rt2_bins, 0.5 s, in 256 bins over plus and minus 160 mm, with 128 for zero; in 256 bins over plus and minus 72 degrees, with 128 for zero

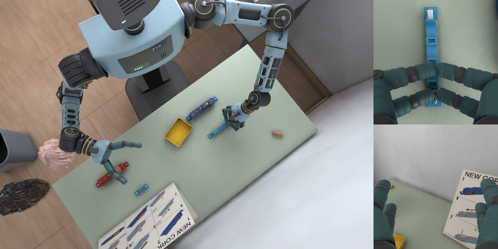R 424 -220 331, 74 67 -8, 67 -74 4, 112, tips 19 -66 131, 19 66 131, -19 66 131, -19 -66 131. L 432 213 25, 7 -56 -83, -99 -12 0, 0, tips 19 7 108, 19 -7 109, -19 -9 109, -19 9 109. Base. Camera 503 -39 1221, -12 6 -99, 45 89 0

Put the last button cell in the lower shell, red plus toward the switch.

0 128 128 128 128 128 128 0 128 128 128 128 128 128 128 128 128 128 128 128 127 128 136 128 128 128 255 128 128 128 128 128 128 128 128 128 128 128 128 128 128 128
